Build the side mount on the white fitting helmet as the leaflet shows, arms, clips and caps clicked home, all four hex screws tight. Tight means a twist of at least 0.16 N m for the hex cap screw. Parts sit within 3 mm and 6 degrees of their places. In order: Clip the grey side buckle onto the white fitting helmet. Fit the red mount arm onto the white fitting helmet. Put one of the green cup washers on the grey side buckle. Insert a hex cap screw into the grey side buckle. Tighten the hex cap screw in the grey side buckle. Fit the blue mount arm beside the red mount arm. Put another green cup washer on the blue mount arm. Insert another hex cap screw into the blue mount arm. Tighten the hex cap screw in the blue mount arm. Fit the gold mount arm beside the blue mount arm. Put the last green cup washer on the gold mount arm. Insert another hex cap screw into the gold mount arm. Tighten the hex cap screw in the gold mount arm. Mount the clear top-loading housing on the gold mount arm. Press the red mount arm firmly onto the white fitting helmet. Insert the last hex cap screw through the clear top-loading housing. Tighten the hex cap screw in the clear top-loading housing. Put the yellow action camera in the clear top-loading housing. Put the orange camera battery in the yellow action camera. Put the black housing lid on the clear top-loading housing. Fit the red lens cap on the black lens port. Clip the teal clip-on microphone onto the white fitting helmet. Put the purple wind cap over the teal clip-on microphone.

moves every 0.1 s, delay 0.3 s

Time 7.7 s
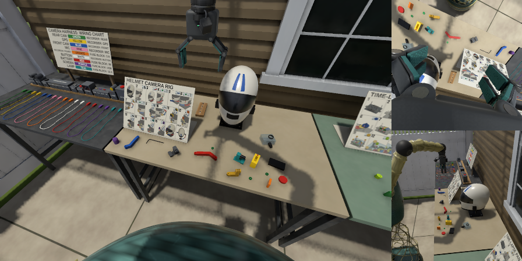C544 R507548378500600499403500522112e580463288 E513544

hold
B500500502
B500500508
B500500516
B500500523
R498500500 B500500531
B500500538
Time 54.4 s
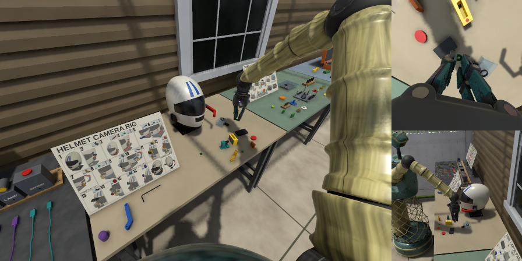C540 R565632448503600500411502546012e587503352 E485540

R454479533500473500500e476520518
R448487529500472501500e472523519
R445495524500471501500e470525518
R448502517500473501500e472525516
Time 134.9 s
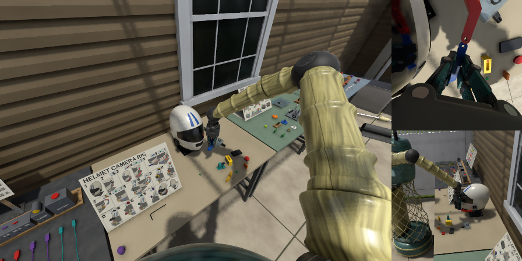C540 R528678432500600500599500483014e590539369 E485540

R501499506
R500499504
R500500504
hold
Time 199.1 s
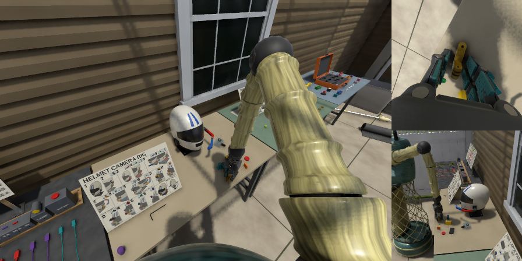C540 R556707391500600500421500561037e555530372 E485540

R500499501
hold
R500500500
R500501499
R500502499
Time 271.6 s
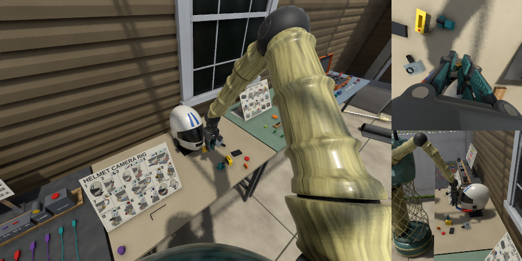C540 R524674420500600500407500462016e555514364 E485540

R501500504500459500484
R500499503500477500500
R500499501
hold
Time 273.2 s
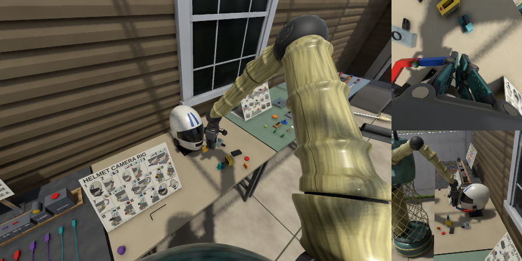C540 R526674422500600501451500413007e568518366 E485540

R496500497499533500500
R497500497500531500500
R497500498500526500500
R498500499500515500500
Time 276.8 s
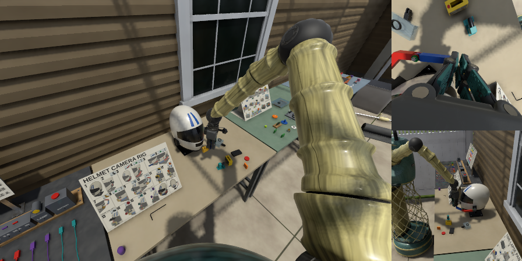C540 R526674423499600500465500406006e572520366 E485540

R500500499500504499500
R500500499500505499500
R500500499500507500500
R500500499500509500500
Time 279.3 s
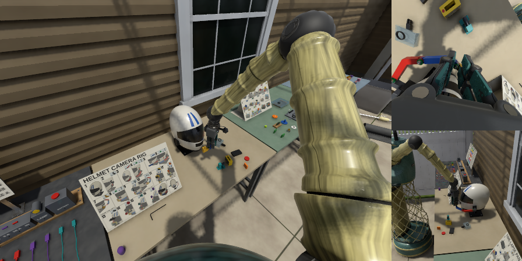C540 R528669423499600500452500412016e571516364 E485540

R537500545496501495540
R532508548496501494540e501538516
R526516550496502494537e491547520
R518525549496502493500e476554523
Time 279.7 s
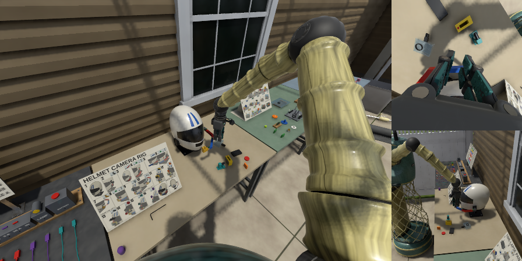C540 R540665435503600496452498413030e579520365 E485540

R507532545497503492500e465561524
R493539536497504491500
R483542526497505491500
R475539514498505491500
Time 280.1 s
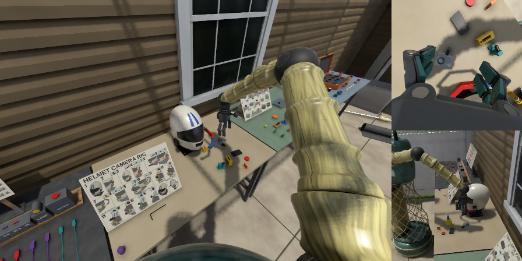C540 R553671457512599488449496414093e575540373 E485540

R475532504499504492500
R479522498500502495500
R484514496501502497500
R485512495501501497500
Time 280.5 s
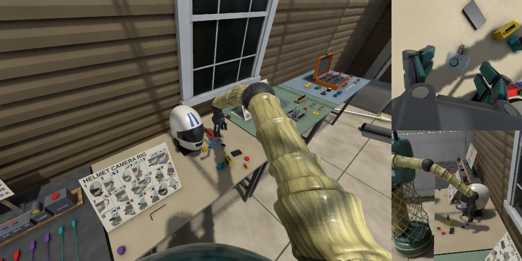C540 R548688468523595480442497418093e556569379 E485540

R485510496
hold
hold
R496493500502500498520
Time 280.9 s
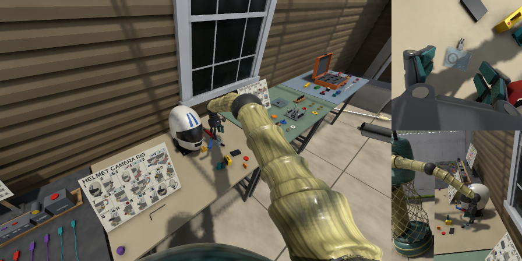C540 R544693469525594478440497420091e549578380 E485540

R502490503
R505479505
R503467503
R496456499
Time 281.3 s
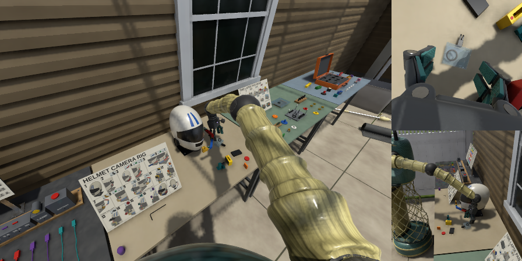C540 R543695469526594479440498420093e549579380 E485540

R489451494
R482457490498500504500
R482478490
R486493495
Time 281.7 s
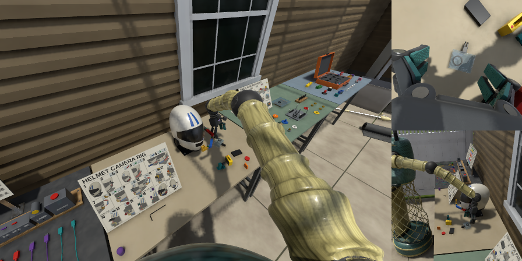C540 R547691469530593481440503420108e549572378 E485540

hold
hold
R498499498
hold
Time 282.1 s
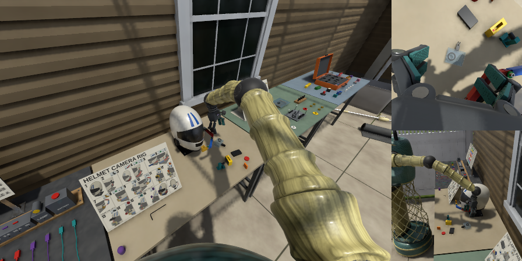C540 R543677468528594480440501420109e550562379 E485540

hold
hold
R500505500
R500511500
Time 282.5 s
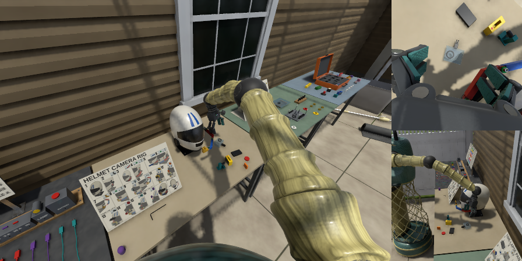C540 R542677468527594479440500420111e550562379 E485540

R501521500
R502532501e499525501
R504543502
R506552504
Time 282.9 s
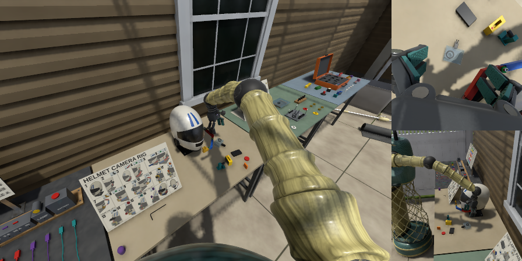C540 R542678469526594479440499420111e550564380 E485540

R500507506499500500500
R500506506
R501508505
hold
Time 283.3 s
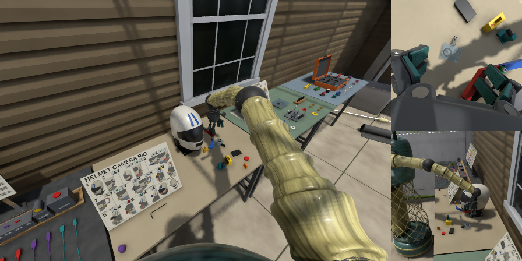C540 R542680471519595476442491419110e553571384 E485540

hold
R499507501
R501506502
hold
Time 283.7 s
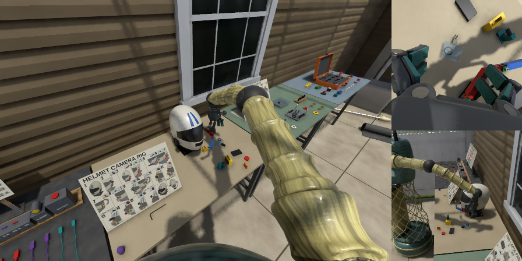C540 R541679470518595474442489419110e553570381 E485540

R500505499
R500504499
R500503499501500498500
hold
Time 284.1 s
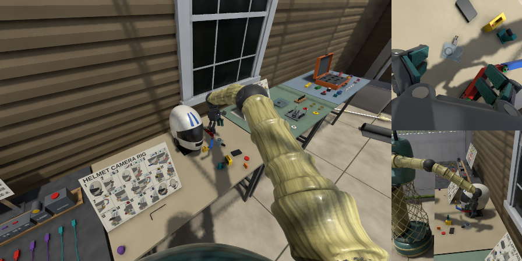C540 R541679470519595475442490419110e553568380 E485540

R500502499
R501501500
R503500501501500499477
R506500502502501501500
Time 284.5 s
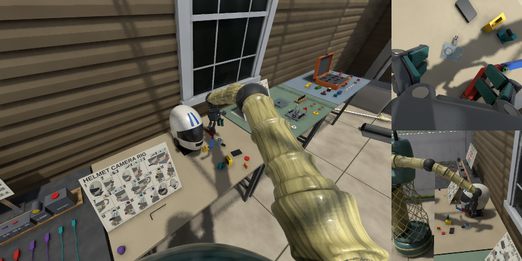C540 R542679469520595475442491419110e553567380 E485540

R511501502505501503500
R521510502510501507500
R527521500515502512500
R522519497518502518500
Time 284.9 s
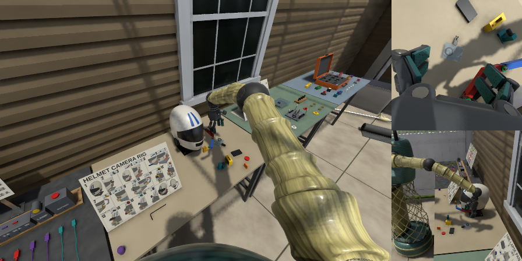C540 R542677470518595476442491419100e554566380 E485540

R515521491520502520500
R507522488519502518500
R499521490514501514500
R496518493509501510500
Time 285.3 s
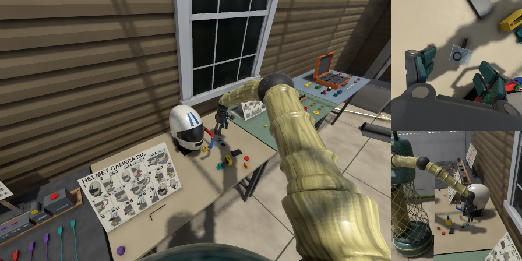C540 R550684469500600495441496419089e573556376 E485540

R495512495506501507500
R496505496
R498500497
R499499499
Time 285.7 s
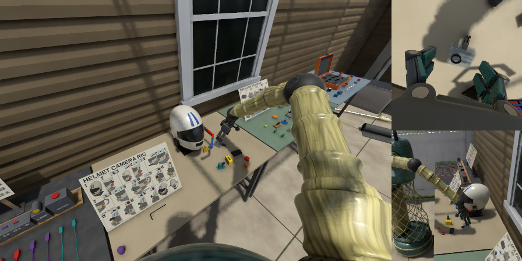C540 R552693465480597516439501421089e592556372 E485540

hold
hold
R498501500e504504499
R496504499500499501500e504508500
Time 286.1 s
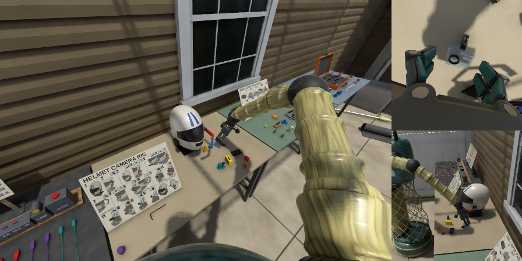C540 R551695465477595519439501421089e595557372 E485540

R495509499
R493513500500499501500
R493515501
R495516501
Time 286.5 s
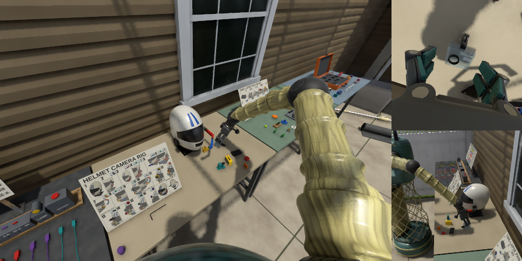C540 R551696465476595519439500420089e596559372 E485540

R496517500
R497514500501500501500
R498511501
R499507500
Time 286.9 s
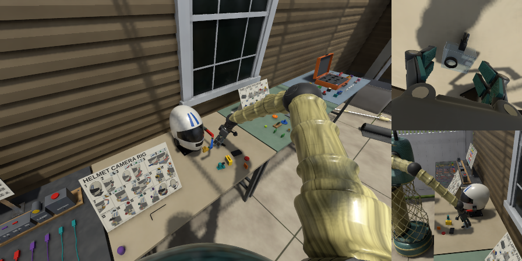C540 R548703465475595518440500420089e593565373 E485540

R499504499
hold
R499499500
R499499500500500500472
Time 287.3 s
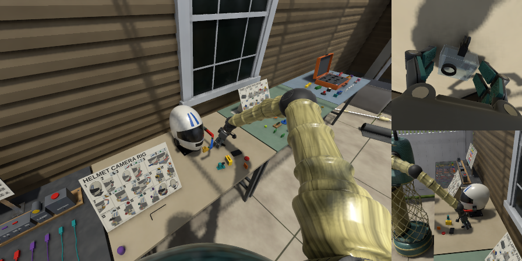C540 R547708465474595519440500420089e592570373 E485540

hold
hold
hold
R500499499500500500492
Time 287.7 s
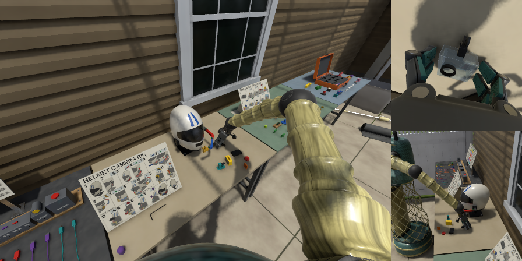C540 R547708465474595519440500420089e592570374 E485540

hold
hold
hold
hold
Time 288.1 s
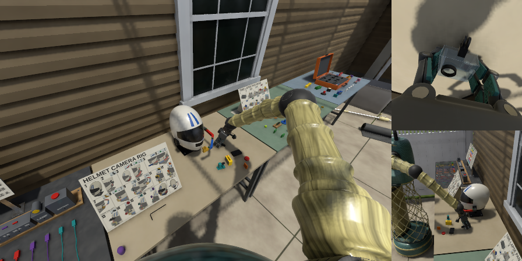C540 R547708465474595519440500420066e593570374 E485540

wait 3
R501497500
R503494502499501499500
R506489508496505499500
R509485516493511498500
R512482524490518497500
R514480530488525496500
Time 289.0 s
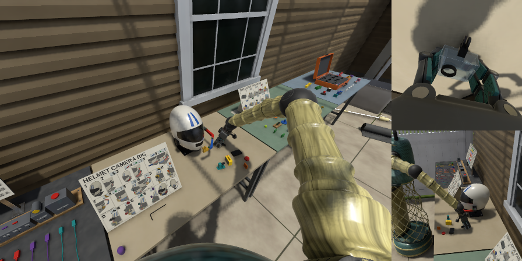C540 R548707466475595519440500420066e593569374 E485540

R514480531487530494500
R512482529487534493500
R510485524489536492500
R508489518491536491500
